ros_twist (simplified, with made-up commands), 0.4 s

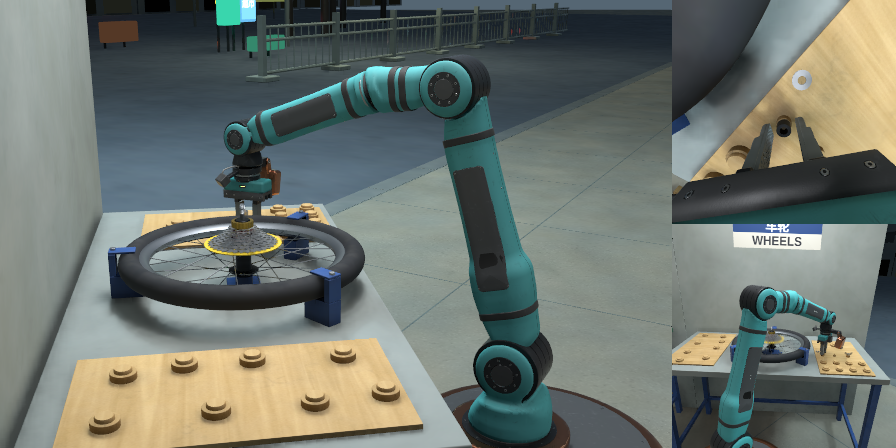R 526 -507 36, 0 1 -100, 75 -66 -1, 32. Camera 884 1357 601, -29 -92 -28, -95 30 0

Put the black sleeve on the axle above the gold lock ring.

twist: {linear: {x: 0.000, y: 0.000, z: -0.001}, angular: {x: -0.03, y: 0.00, z: 0.00}}
gripper: {position: 0.013}
